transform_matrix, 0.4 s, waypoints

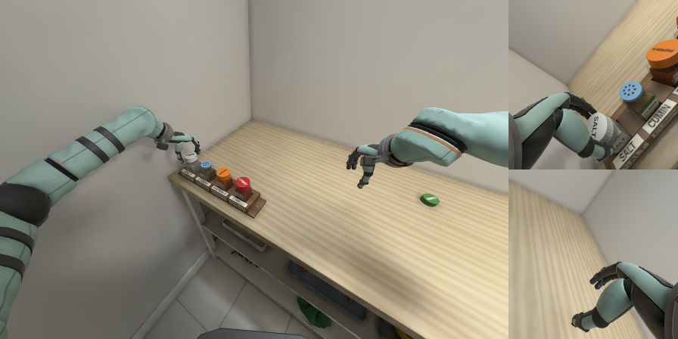R 495 -238 177, 0 0 -100, 100 0 0, 56, tips 13 5 104, 18 73 105, 3 73 105. L 642 281 103, 0 0 -100, -83 56 0, 54, tips 13 -6 105, 17 -73 105, 3 -73 105. Base. Camera 160 6 493, 73 5 -68, 6 -100 -1
right matrix: 0.002 1.000 0.002 0.495 1.000 -0.002 0.002 -0.238 0.002 0.002 -1.000 0.177; gripper: 0.056; thumb: 0.013 0.005 0.104; index: 0.018 0.073 0.105; middle: 0.003 0.073 0.105
left matrix: -0.560 -0.828 0.001 0.642 -0.828 0.560 -0.005 0.281 0.003 -0.004 -1.000 0.103; gripper: 0.054; thumb: 0.013 -0.006 0.105; index: 0.017 -0.073 0.105; middle: 0.003 -0.073 0.105
base: 0.000 0.000 0.000

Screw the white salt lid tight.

right matrix: 0.002 1.000 0.001 0.494 1.000 -0.002 0.003 -0.238 0.003 0.001 -1.000 0.177
left matrix: 0.041 -0.999 -0.005 0.642 -0.999 -0.041 0.000 0.281 0.000 0.005 -1.000 0.102; thumb: 0.012 -0.006 0.105; index: 0.017 -0.072 0.105
